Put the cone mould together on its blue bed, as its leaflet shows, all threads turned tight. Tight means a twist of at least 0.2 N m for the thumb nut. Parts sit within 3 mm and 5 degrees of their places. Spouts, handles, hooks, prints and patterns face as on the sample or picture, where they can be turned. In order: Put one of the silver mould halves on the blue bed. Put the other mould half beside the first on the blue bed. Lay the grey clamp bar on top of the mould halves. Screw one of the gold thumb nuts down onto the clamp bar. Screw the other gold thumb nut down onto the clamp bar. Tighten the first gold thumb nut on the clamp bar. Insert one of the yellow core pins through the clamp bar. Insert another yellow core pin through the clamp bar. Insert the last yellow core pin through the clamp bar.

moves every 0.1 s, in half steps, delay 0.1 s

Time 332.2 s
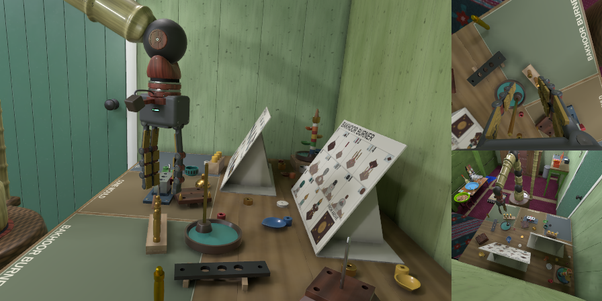C513 R474554401500600500415500553054e379447416

R546512458498538499500
R547514461498540499500
R547514464498540499500
R548516465498540499500
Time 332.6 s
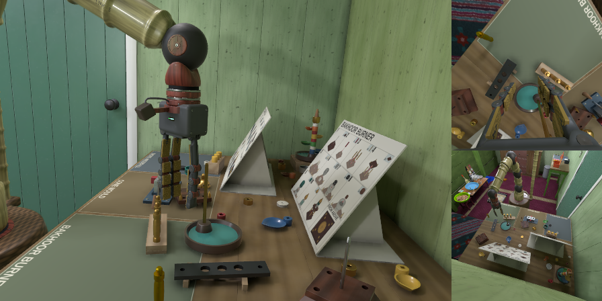C513 R484557392500600500434500575054e390451412

R548520465498538499500
R547522466498538499500
R546526468500540497500
R544530469500540497500
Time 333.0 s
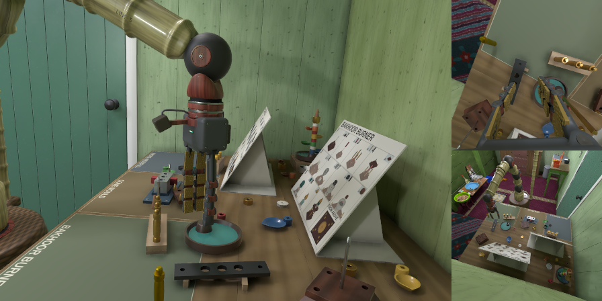C513 R494561386499600500455500589054e399455409

R542540473498536499500
R538550474500532500500
R524552484500522500500
R512544492498510499500
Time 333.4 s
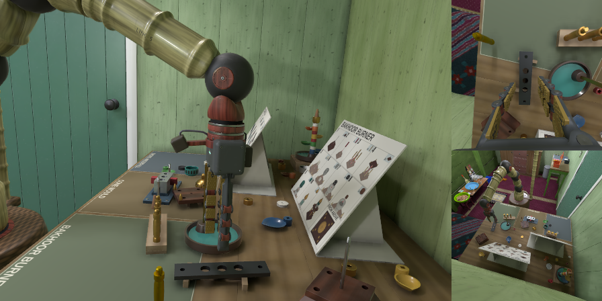C513 R503570380500600500480500598054e409462405

R501524498
R497506500500500497500
hold
hold
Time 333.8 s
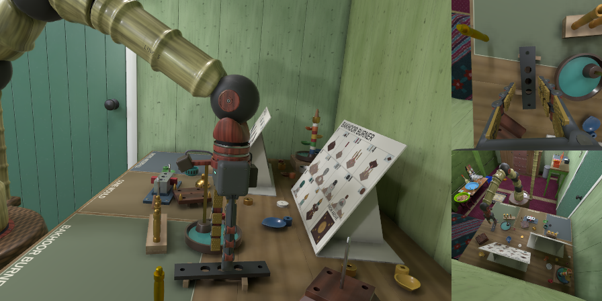C513 R505577379500600500485500599054e412464404

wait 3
R499496502
hold
hold
R499496502
hold
R499498502
R496504502
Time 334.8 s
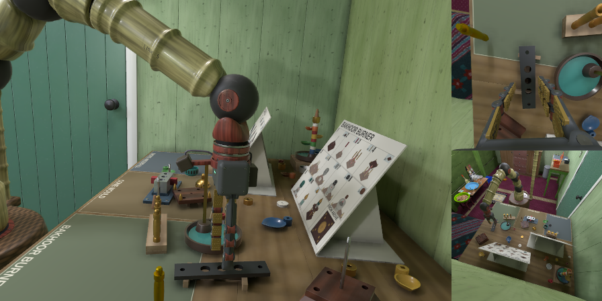C513 R505577379500600500485500599054e412464404

R495512503500502500500
R495522506
R495530506500500500474
R496526505
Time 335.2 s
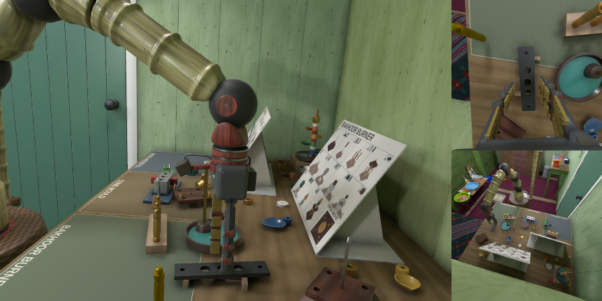C513 R505580379500600500486500599054e413465404

R496514502
R497502500500500500500
Re515502495
hold
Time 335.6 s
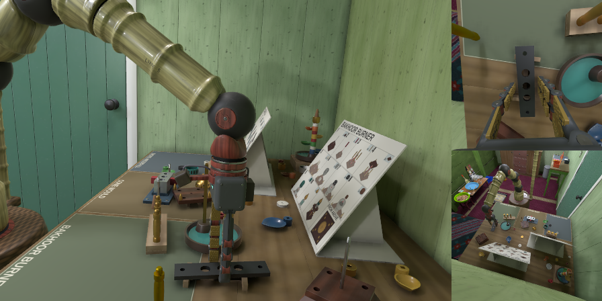C513 R504584380500600500485500599052e414466404

hold
hold
hold
hold
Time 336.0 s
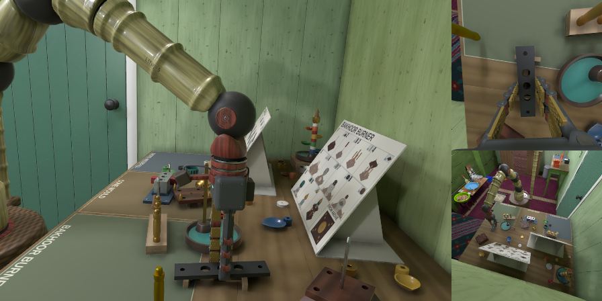C513 R504584380500600500485500599040e415466404

hold
R499492502
R499478502
R499458502500498500500
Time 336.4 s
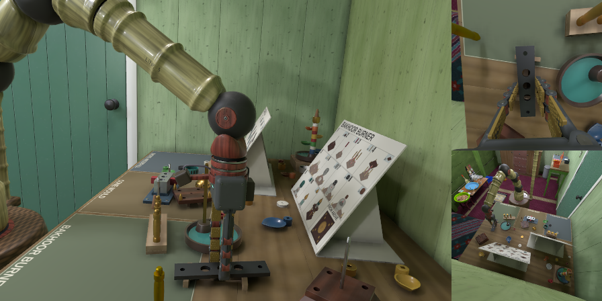C513 R504584380500600500486500599040e415466404

R497428503500494500500
R494404508500488500500
R493390515500480500500
R492386522500474500500
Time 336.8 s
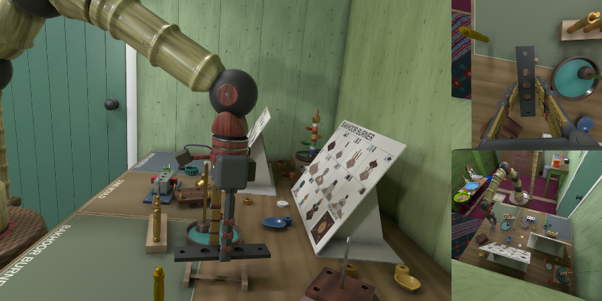C513 R504572380500600500481500598040e410462405

R486392532500472500500
R482396543501472498500
R475406555500472500500
R470414566500472500500
